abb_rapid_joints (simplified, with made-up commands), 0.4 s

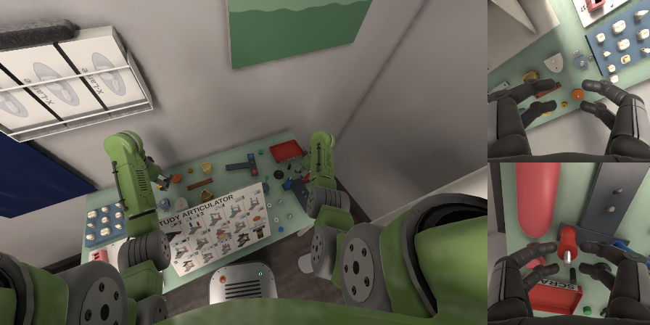R joints 22 17 31 39 33 -104 -110, 544 -385 866, 0 0 -100, -51 86 0, 30, tips 18 -23 131, 18 23 131, -18 23 130, -18 -23 131. L joints 14 -12 61 67 115 153 -4, 477 298 1017, 0 0 -100, 26 97 0, 35, tips 18 25 131, 18 -26 130, -18 -26 130, -18 26 131. Torso joints 836. Base. Head -7 56. Camera 105 -9 1671, 56 -7 -83, -12 -99 0
T_ROB_R: MoveAbsJ [22.1,16.6,30.8,39.0,32.7,-104.3,-110.0], v10, fine, tool0;
T_ROB_R: g_MoveTo 30.0;
T_ROB_R: Set_thumb [18.3,-22.9,130.8];
T_ROB_R: Set_index [18.4,23.0,130.8];
T_ROB_R: Set_middle [-18.4,22.6,130.5];
T_ROB_R: Set_ring [-18.4,-22.6,130.5];
T_ROB_L: MoveAbsJ [14.3,-12.2,60.6,66.5,115.4,153.2,-3.7], v10, fine, tool0;
T_ROB_L: g_MoveTo 35.3;
T_ROB_L: Set_thumb [18.3,25.2,130.8];
T_ROB_L: Set_index [18.4,-26.1,130.3];
T_ROB_L: Set_middle [-18.4,-25.5,130.4];
T_ROB_L: Set_ring [-18.4,25.7,130.8];
Set_torso [836.0];
Set_base [0.0,0.0,0.0];
Set_head [-6.9,55.7];

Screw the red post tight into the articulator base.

T_ROB_R: MoveAbsJ [22.1,16.5,31.2,39.0,32.9,-104.7,-109.3], v10, fine, tool0;
T_ROB_R: g_MoveTo 27.7;
T_ROB_R: Set_thumb [18.3,-20.4,130.8];
T_ROB_R: Set_index [18.4,20.5,130.9];
T_ROB_R: Set_middle [-18.4,20.6,130.4];
T_ROB_R: Set_ring [-18.4,-20.6,130.5];
T_ROB_L: Set_index [18.4,-26.0,130.4];
T_ROB_L: Set_middle [-18.4,-25.4,130.4];
T_ROB_L: Set_ring [-18.4,25.6,130.8];
Set_base [0.2,0.1,0.0];
